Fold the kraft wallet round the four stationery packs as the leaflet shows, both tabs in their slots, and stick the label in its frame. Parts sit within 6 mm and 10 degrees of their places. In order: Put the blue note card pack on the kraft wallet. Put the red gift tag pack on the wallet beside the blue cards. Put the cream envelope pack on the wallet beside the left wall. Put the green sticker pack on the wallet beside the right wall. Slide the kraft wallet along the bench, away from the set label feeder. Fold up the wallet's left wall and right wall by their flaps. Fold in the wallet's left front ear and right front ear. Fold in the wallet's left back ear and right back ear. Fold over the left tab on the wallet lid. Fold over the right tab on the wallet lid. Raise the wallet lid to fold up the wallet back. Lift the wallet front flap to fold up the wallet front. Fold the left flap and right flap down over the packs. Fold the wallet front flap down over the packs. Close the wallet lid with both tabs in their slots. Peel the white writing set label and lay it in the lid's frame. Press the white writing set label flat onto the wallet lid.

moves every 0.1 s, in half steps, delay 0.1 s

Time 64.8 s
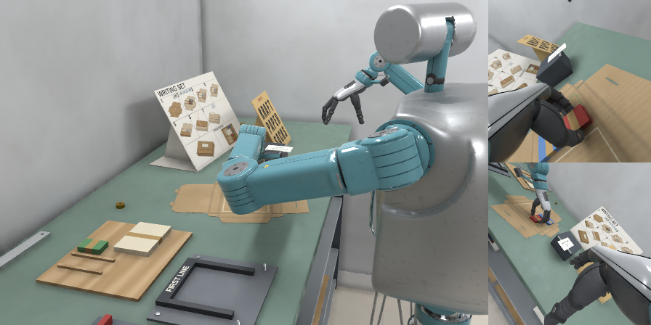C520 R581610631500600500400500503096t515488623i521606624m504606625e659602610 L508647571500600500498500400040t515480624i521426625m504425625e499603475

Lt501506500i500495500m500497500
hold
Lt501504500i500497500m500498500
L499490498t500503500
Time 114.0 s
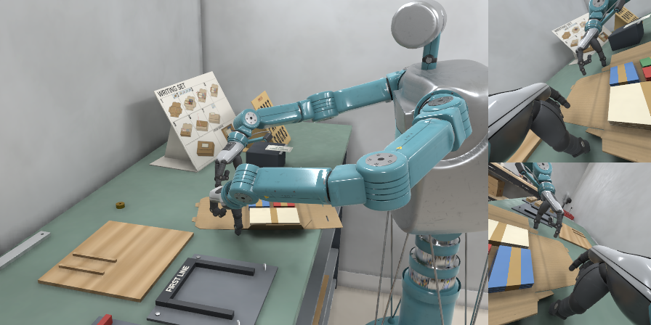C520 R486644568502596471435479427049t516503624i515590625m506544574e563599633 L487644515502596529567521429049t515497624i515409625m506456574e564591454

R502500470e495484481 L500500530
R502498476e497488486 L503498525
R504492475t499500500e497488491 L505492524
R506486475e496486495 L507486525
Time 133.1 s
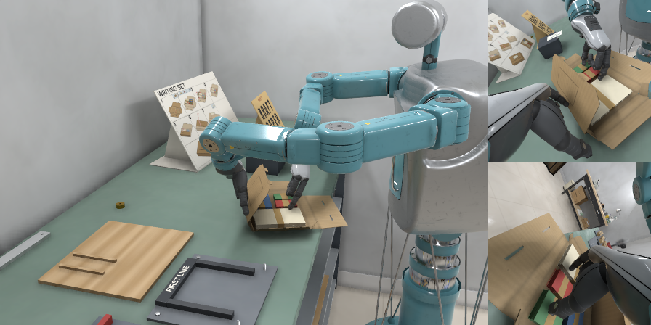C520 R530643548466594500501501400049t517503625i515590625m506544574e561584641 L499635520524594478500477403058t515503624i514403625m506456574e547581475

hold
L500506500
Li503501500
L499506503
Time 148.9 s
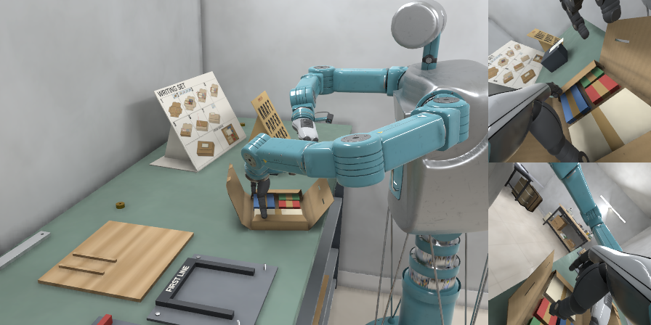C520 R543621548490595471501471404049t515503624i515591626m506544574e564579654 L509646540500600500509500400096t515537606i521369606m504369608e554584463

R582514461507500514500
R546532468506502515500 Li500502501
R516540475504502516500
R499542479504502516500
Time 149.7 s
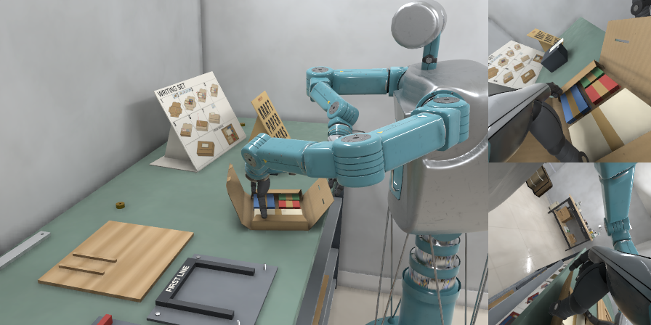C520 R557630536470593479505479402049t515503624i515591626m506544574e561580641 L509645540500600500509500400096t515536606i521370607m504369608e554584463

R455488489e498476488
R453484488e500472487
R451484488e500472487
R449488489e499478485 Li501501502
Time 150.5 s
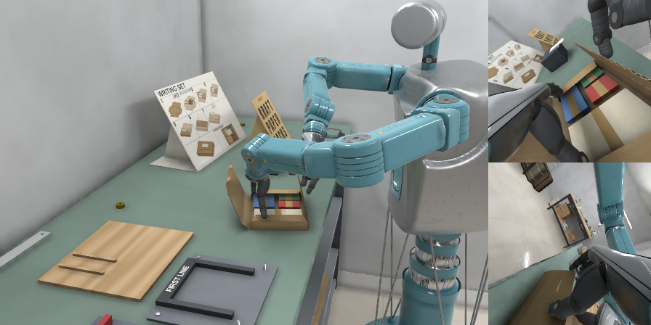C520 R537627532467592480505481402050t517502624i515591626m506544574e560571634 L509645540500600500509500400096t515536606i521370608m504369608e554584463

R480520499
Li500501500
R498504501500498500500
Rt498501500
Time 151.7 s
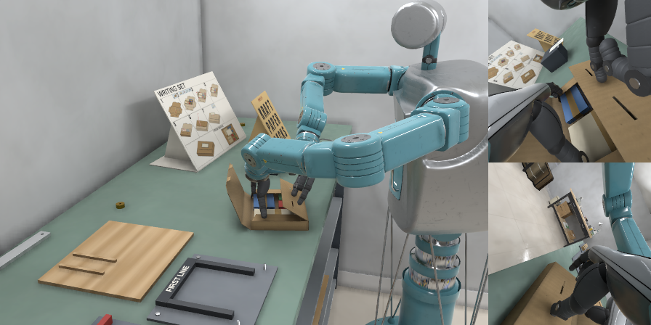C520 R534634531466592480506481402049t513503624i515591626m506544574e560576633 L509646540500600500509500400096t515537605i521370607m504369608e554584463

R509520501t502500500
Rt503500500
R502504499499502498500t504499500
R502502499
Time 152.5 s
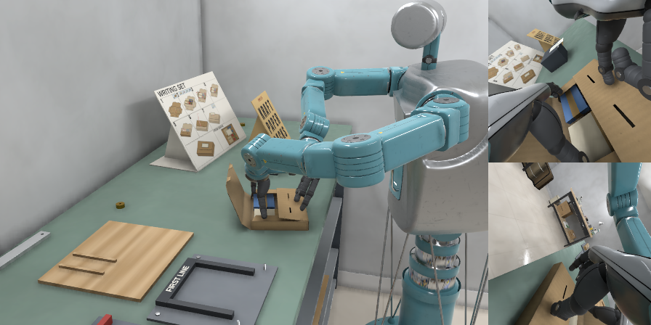C520 R535638531466592480505481402049t514504624i515591626m506544574e560579633 L509646540500600500509500400096t515536607i521370607m504369608e554584463

Rt505498501 L511450500498508501500t500488509i500511509m501512510
L508428488496488500500t500491507i500511509m500512509
Rt504498500 L504418477493472498500t500495504i500511508m500512508e522454473
L505418473493466498500t500496502i500513507m500513506e526452471
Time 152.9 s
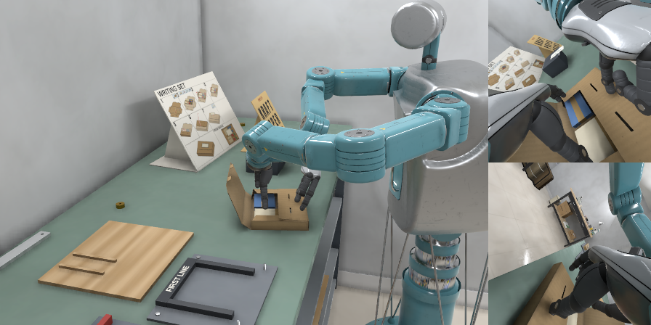C520 R535638531466592480505481402049t515504625i515591626m506544574e560579633 L511636539500600498507498400096t515524616i521382617m504382619e555580462

L503420473493466498500t500497502i500515506m500513504e522456479
Rt503498499 L499424475492464496500t500495502i500514503m500512502
L489438483492464496500t500493504m500507501
L473456491494466496500t500492504i500505500m500505500
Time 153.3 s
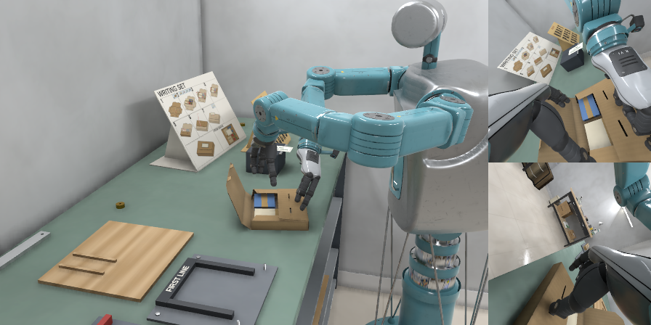C520 R535638531466592480505481402049t516503625i515591626m506544574e560579633 L512618533503600493533493406096t515519620i521399625m504398625e560571457

L459472498494466496500t500489504m500504500
L450486503492464495500t500488502
L444494506492464495500t500486503i500511501m500505500
L443498506492466496500t500498500i500501500m500501500
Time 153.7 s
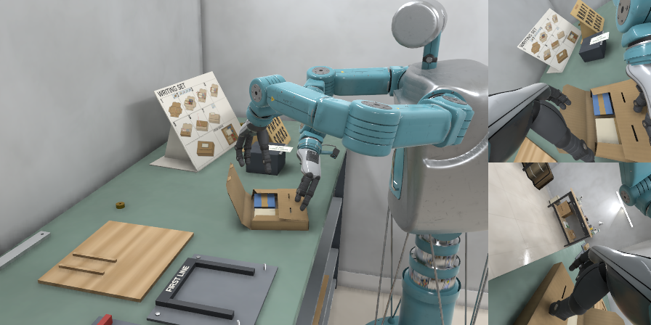C520 R535638531466592480505481402049t516503624i515591626m506544574e560579633 L504611532509599489556486418088t515507624i521404625m504404625e557566461

L446502505492468496500t500497500i500501500m500501500
Rt502498500 L453510505494470496500t500501499i500494500m500498500e476488539
L465536504495476498500i500497500m500499500e483498528
L482570504498480501500
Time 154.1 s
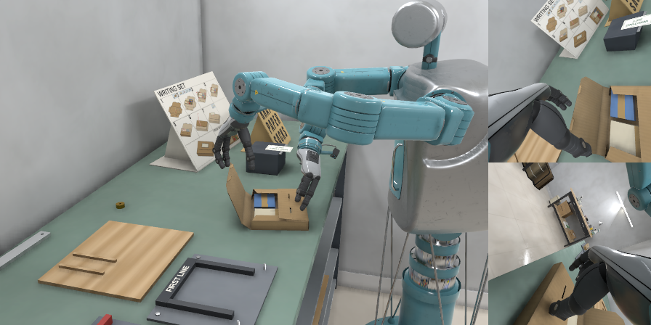C520 R535638531466592480505481402049t516503624i515591626m506544574e560579633 L493612533516598487573480435080t515501625i521407626m504406625e551564470

L499572503500486500500
L515540499
R501502502 L532506499500504500500
L552484498500514500500
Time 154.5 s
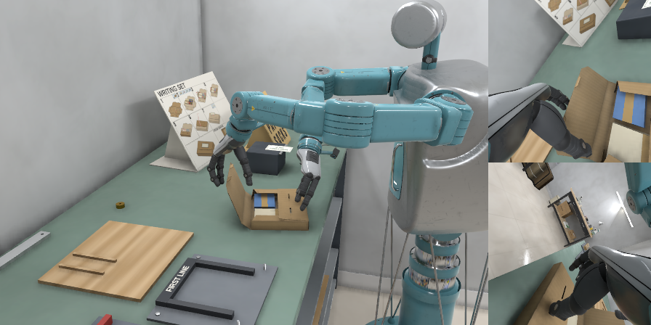C520 R535638531466592480505481402050t516503624i515591626m506544574e560579633 L492624534518598488580479443082t515502625i521405626m504405625e550568471

L563478496499522496500
L560482495498530494500
Rt502498501 L556490496498534494500e515494482
L554498497500536494500e515498482
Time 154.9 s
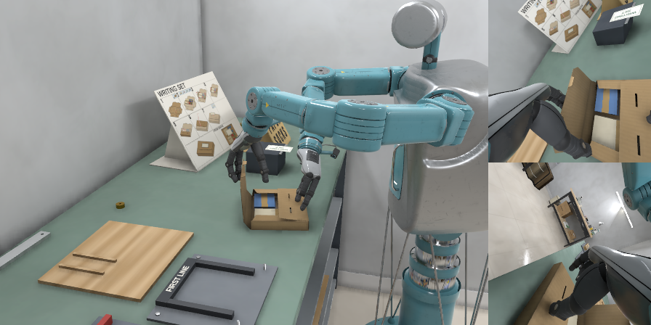C520 R535638531466592480505481402049t515503624i515591626m506544574e560579633 L504621533517597484570477432082t515502624i521405626m504405625e554567465

Rt501499500 L550506497500536494500e512504485
L545512496500536494500
L540520498500536496500
Rt502498500 L534526500500536496500
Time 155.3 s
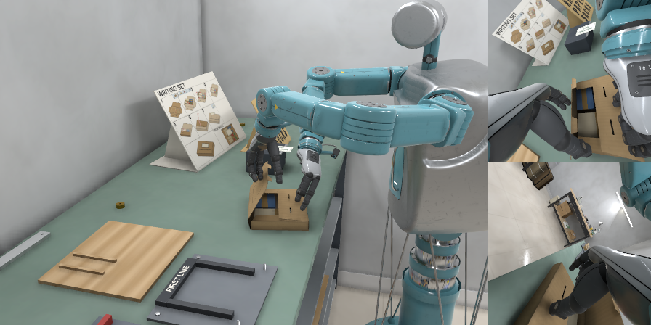C520 R535638531466592480505481402049t515503624i515591626m506544574e560579633 L515621532515597479548474416082t515502624i521405626m504405625e557567461

L526530501503536497500
L522536501505536496500
L517540500505530496500
L515540499504520499500
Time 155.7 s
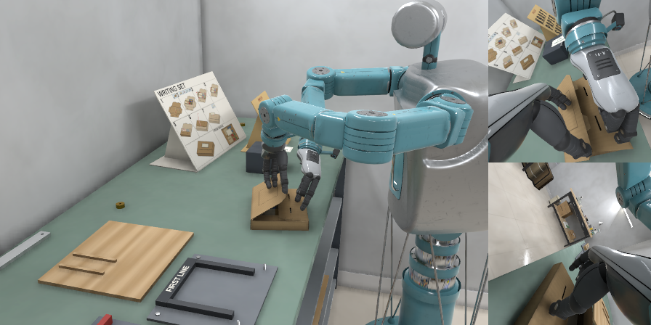C520 R535638531466592480505481402049t515503624i515591626m506544574e560579633 L521628532512597478523476406082t515502624i521405626m504405625e557571460

Rt503498500 L511530500503510501500
L506514500i501500500
hold
hold
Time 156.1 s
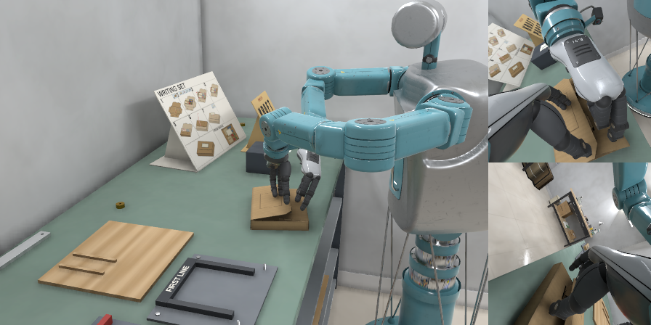C520 R535638531466592480505481402049t515503625i515591626m506544574e560579633 L523634532510597479514478404082t515502624i521405626m504405625e558575459

R503502501 L500502500
R504500500 L500504500
hold
L500502500
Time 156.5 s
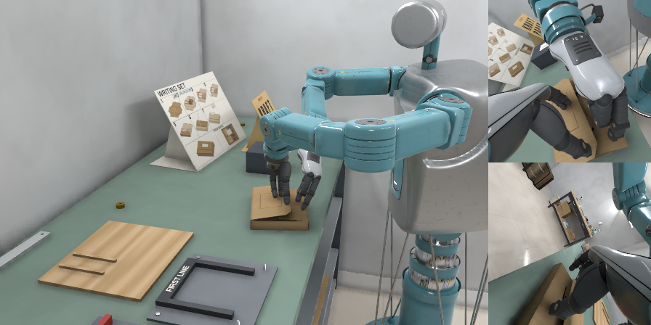C520 R536638531466592480505481402050t515502624i515591626m506544574e560579633 L523634532510597479514478404082t515502624i522405626m504405625e558575459

hold
hold
L500498500
R503500501 L500496500i499501499
Rt503499500
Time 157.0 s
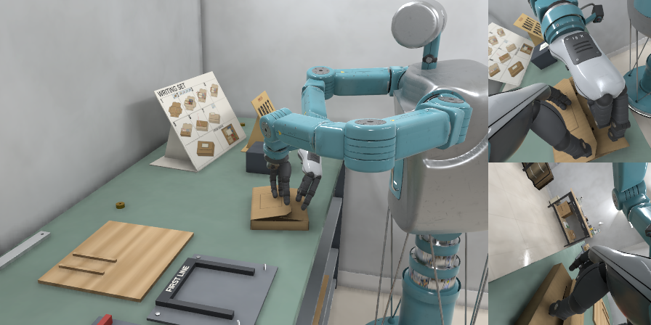C520 R536637531466592480505481402050t515502624i515591626m506544574e560579633 L523634532510597479514478404082t515502624i522405625m504405625e558575459

hold
hold
Rt503500500 L497500499
Li500499501
L500498500
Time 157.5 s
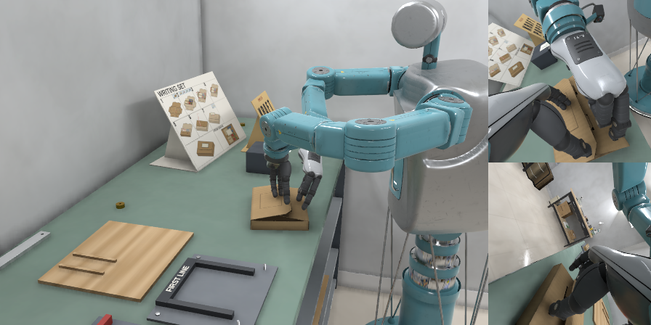C520 R536637531466592480505481402050t516502624i515591626m506544574e560579633 L523634532510597479514478404081t515502624i521405624m504405625e558575459

R502500499 L500496500
L498496501
Li501500500
R500500500
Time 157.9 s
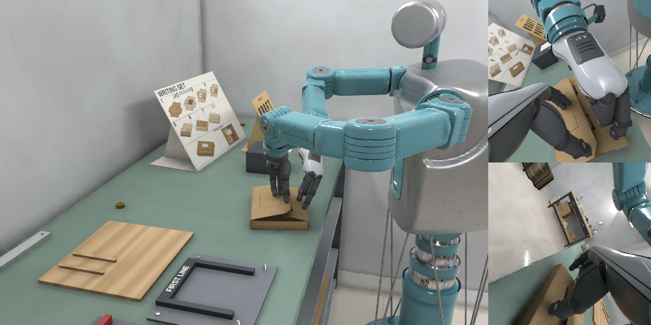C520 R537637531466592480505481402050t516502624i515591626m506544574e560579633 L523633532510597479514478404082t515502624i521404625m504405625e558574459

Rt503501500
hold
L500502500
L502506499
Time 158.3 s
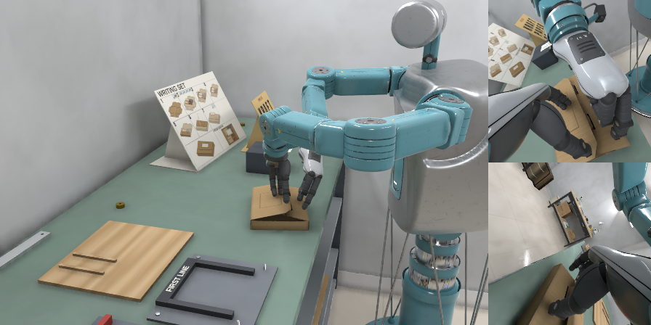C520 R537637531466592480505481402050t517503624i515591626m506544574e560579633 L523633532510597479514478404082t515502624i521405625m504405625e558574459

L502508499
L504510499
L502508499
Rt499500500
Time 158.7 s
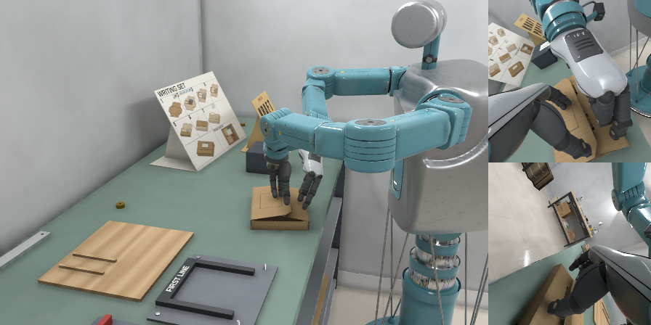C520 R537637531466592480505481402049t518503624i515591626m506544574e560579633 L523634532510597479514478404082t515502624i521404625m504405625e558575459

Rt497500500 Li500501500
hold
hold
L502506499
L502510499
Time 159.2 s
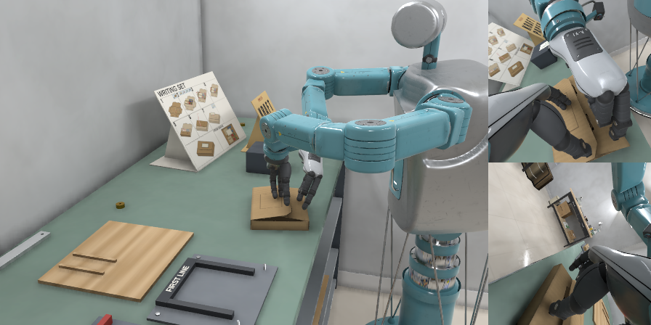C520 R537637531466592480505480402050t516503624i515591626m506544574e560579634 L523635532510597479514478404082t515502624i521405625m504405625e558575459

L502512499
R498502501 L502510499
L502510499e497496503
R498504501 L502510499m500499500
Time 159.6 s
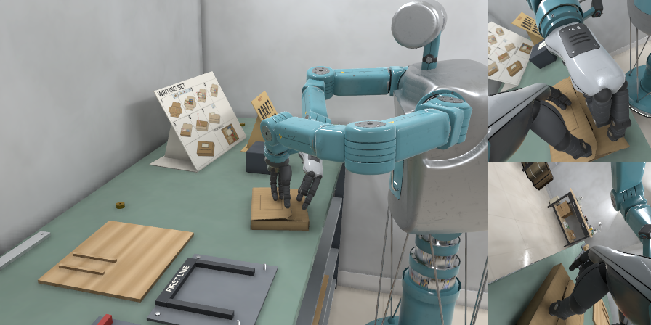C520 R536637531466592480505480402050t515503624i515591626m506544574e560579634 L524637532510597479514478403082t515502624i521405625m504405625e558576459

L502508499
hold
hold
R498490501 L502498499t500495500i500506500m500506501
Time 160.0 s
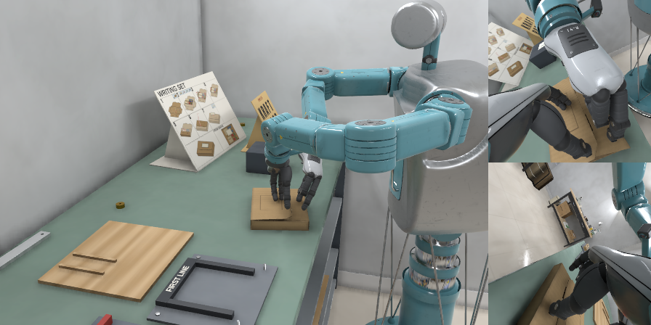C520 R536638531466592480505480402050t515503624i515591626m506544574e560580634 L524637532509597480514479403081t515502624i521405625m504406625e558575459

R500478504 L501484497t500489500i500511500m500512501
R502450518502502499500 L499456498499500498500t500489500i500512500m500512500
R504428535505504496500e507436530 L499434498502498499500t500489500i500512500m500512500
R504428558512512491500e512420534 L500442494504496500500t500490500i500512500m500512500
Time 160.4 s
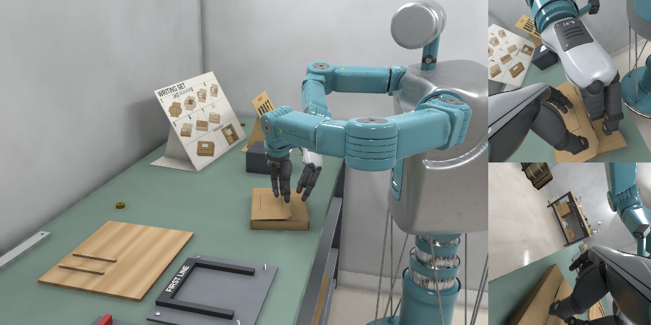C520 R536630534466592481504481402050t515503624i515591626m506544574e560576636 L524631532510597480514478403060t515491625i521417625m504417625e558574458

R500438575519520487500 L498464488507494502500t500490500i500512500m500512500
R495446585524524483500 L498476488510492503500t500490500i500505500m500505500
R490452589525524480500 L499480492510490505500t500496500i500502500
R472458587522522483500 L505486502510488505500t500492499i500507499m500504499
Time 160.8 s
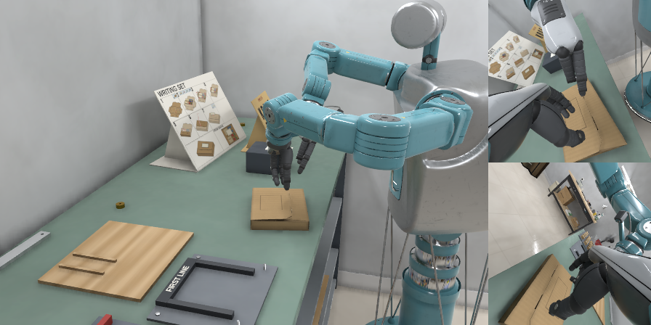C520 R536617551474597499488495401049t515503624i515591626m506544574e563560644 L524623530509599486519484403036t515480625i521428625m504428625e562572455

R450466584519518487500 L511492517512486504500t500499500i500503500m500502500
R432476581515516488500 L513496529515486505500t500494498i500504499m500503499
R421484576513514489500e504500511 L514500538515486505500t501482495i499511497m501506498
R418486573512512491500 L517502541515486505500t499500500i500498500m501500500
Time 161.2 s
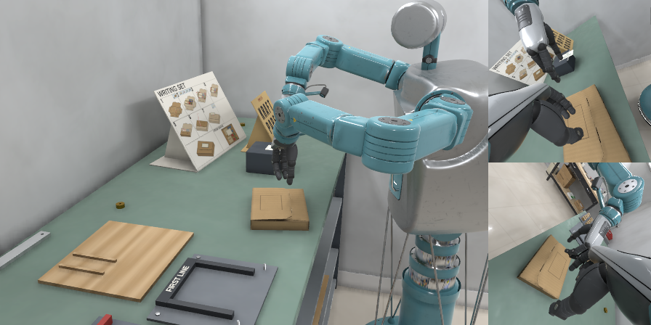C520 R525610570485598513475509404049t515503624i515591626m506544574e566556652 L526621534506600496530494405027t515474624i521433625m504431625e565572452

R419486570512510493500 L520502542515486505500t499505502m500498501
R419488570511510494500 L517502541515486505500
R425486564511510494500 L516502537514488503500t500504501
R455492540 L511502524509494501500
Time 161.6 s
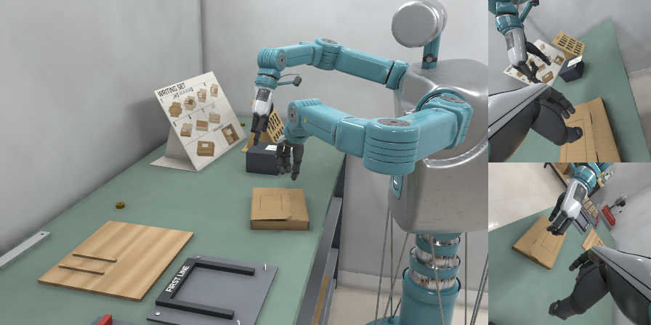C520 R508607585492597522469518407049t515503624i515591626m506544574e566558651 L529622544502600507540505408029t515475624i521431625m504431625e565573452

L505500507504498500500
R498500501
hold
R499500498500502500500
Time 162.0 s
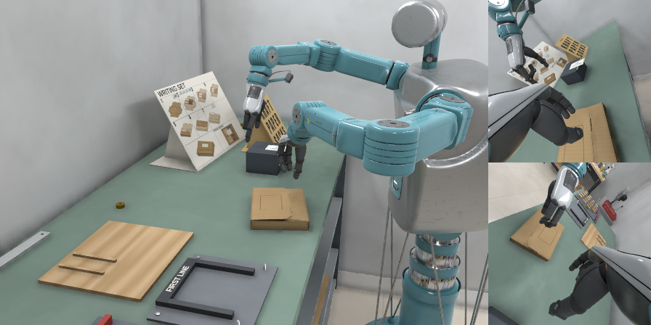C520 R504606589493597524468520408049t515503624i515591626m506544574e565559649 L530621546502599510541508409030t515476624i521430625m504430625e565573452

hold
hold
L497500499
hold
L500500500
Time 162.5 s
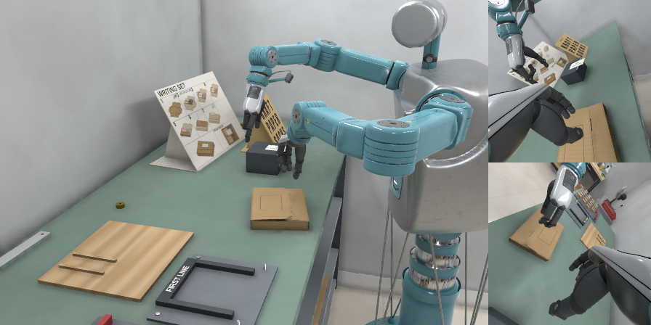C520 R504606589493597524467520408049t515503624i515591626m506544574e565559648 L530622546502599510541508409030t515476624i521430625m504430625e565574452

hold
hold
B496502501
B484505502
B470509504
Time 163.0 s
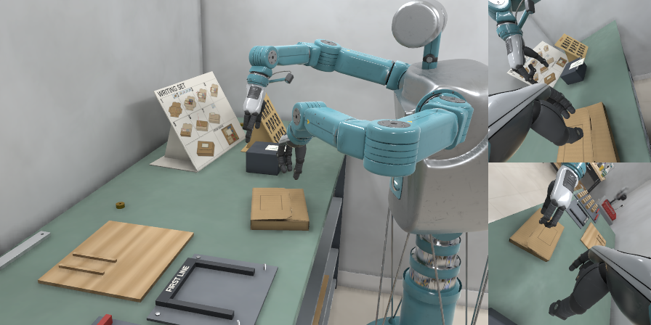C520 R505607588494597524467520408049t515503624i515591626m506544574e565559648 L531622545502600510541508409030t515476624i521430625m504430625e566574451

B462512506
B464511506
B476508504
hold
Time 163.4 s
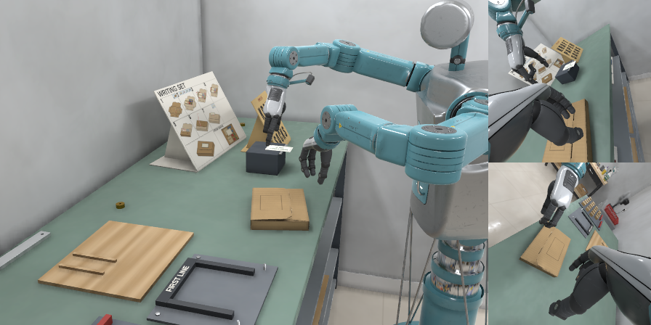C520 R520606577493597524468520407049t515503624i515591626m506544574e578559640 L547621535501599510543509410030t515476624i521430625m504430625e581573443

hold
hold
hold
hold
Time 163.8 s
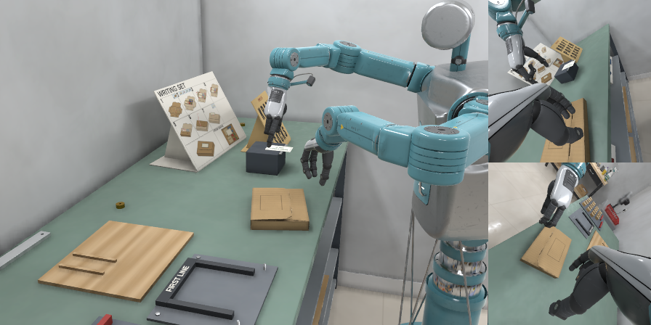C520 R519607578493597524468520407049t515503624i515591626m506544574e579559638 L546622535502599510543508410030t515476624i521430625m504430625e584574442

hold
hold
hold
L488502532509490507500
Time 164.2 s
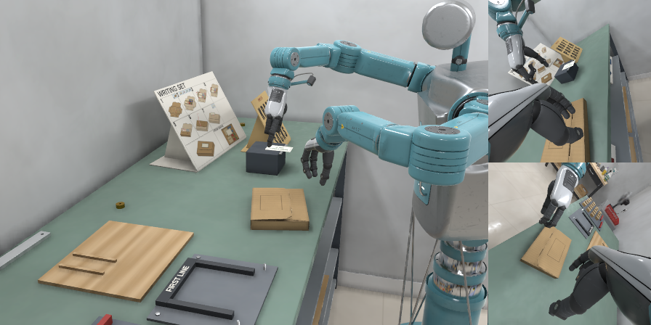C520 R520606577493597524469520407049t515503624i515591626m506544574e579559638 L546622535501599510543508410030t515476624i521430625m504430625e584574442

L476504567517478513500
L473504582523474515500
L475504584523476517500
L481504582521476518500
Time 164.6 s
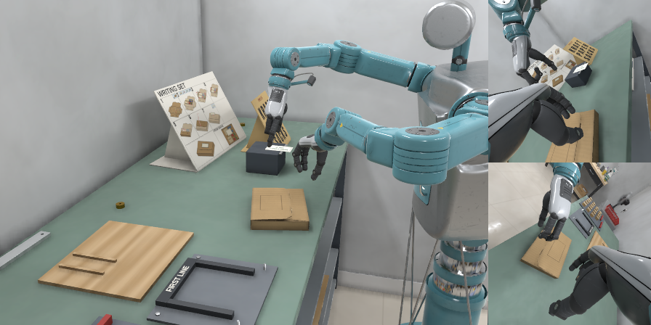C520 R520606577493597524469520407049t515503624i515591626m506544574e579559638 L541622549490597521554523419030t515476624i521430625m504430625e578576447

L486504582522474520500
L488504583523474521500
L494504583521474522500
L501504583519474523500e467570589
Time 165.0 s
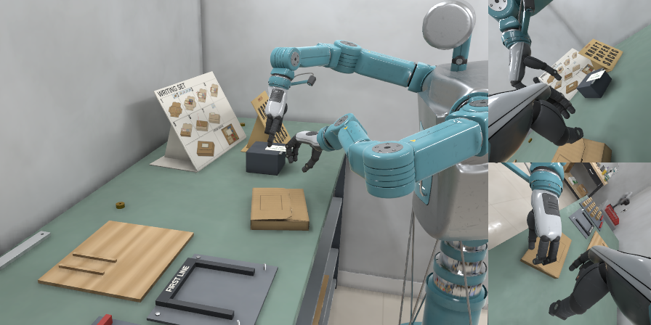C520 R520606577493597524469520407049t515503624i515591626m506544574e579559638 L537623567472591532563542435030t515476624i521430625m504430625e568587460

L508504585519474523500e473568600
L514504584517474524500e481570609
L520506582517474524500e492568618
L526506582515474524500e503562623
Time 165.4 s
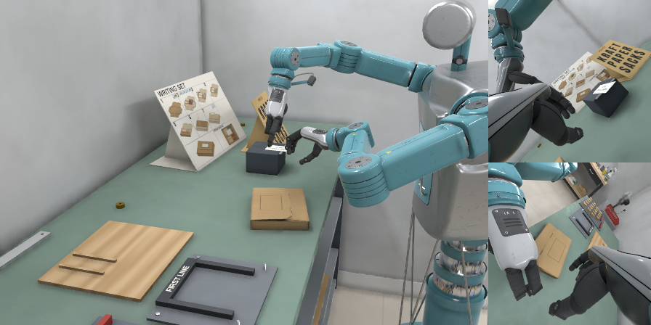C520 R520607577493597524469520407049t515503624i515591626m506544574e579559638 L538624585452580536565560454030t515476624i521430625m504430625e562602481

L531506584513476525500e515554627
L536506585512476526500e526546629
L539506582510474526500
L538510580510476526500e557546620
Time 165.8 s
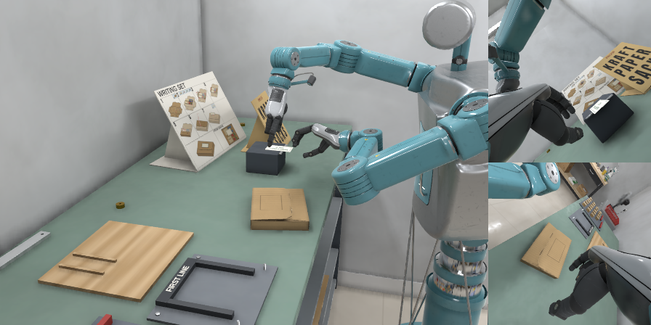C520 R520606577493597524469520407049t515503624i515591626m506544574e579559638 L544624603432566532560575473030t515476624i521430625m504430625e565614508

L532514576509478524500e572552602
L509528554506486517500e566550563
L486538531503494508500e549542524
L481530513501498502500e525524506
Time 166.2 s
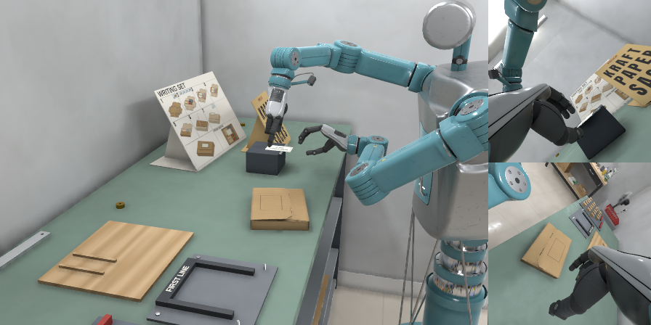C520 R520606577493597524469520407049t515503624i515591626m506544574e579559638 L548629616419553525551585485030t515476624i521430625m504430625e578624529

Le508508499
hold
hold
L473500508
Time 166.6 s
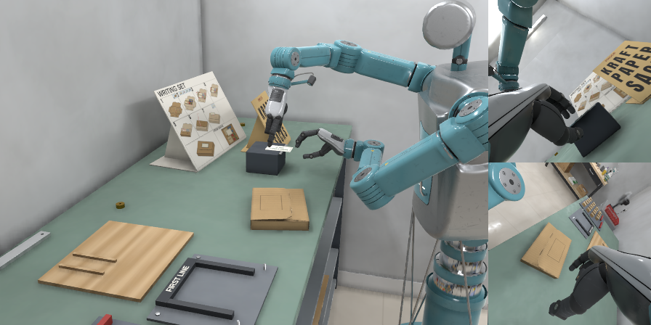C520 R520606577493597524469520407049t515503624i515591626m506544574e579559638 L546631617419553524551585485030t515476624i521430625m504430625e582627530

L450500514
L450500514
L466500511
L483500506
